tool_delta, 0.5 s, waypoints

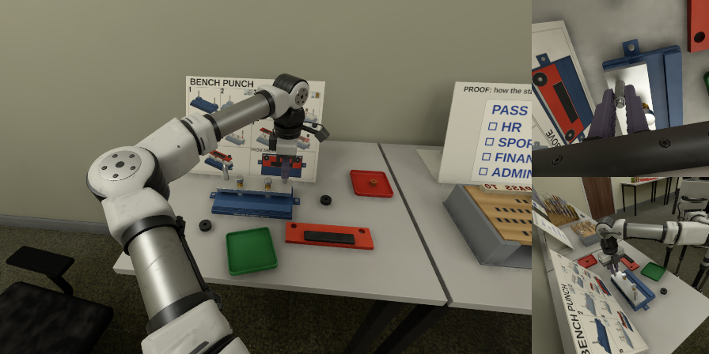R 54 428 531, 0 100 0, -10 0 -99, 13. Base. Head 5 40. Camera 516, 0 64 77, 100 0 0

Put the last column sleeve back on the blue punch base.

R500500504501500500515 B500500500 E500500
